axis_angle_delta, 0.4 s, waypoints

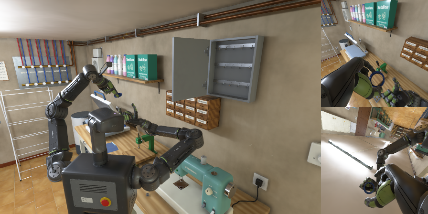R 402 -12 589, 18 39 90, -48 84 -26, 46, tips 15 5 124, 15 88 125, 7 44 74, -10 40 66, -21 40 59. L 382 36 679, 25 -53 -81, -93 -38 -5, 29, tips 15 -17 124, 15 -76 125, 6 -45 63, -10 -43 56, -22 -42 51. Camera -643 -357 898, 95 12 -27, 12 -99 -1

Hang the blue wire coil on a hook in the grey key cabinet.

right position: -2.3 3.9 8.3; gripper: 4.7; thumb: 0.0 0.0 0.0; index: 0.0 0.1 0.0; middle: 0.0 0.0 0.0; ring: 0.0 0.0 0.0; little: 0.0 0.0 0.0
left position: 0.0 0.0 0.0; rotation: -0.95 0.13 -0.28 0.1; gripper: 1.3; thumb: 0.2 -2.4 -0.5; index: 0.3 2.2 -0.5; middle: 0.0 0.0 0.1; ring: 0.0 0.0 0.0; little: 0.1 0.1 0.1
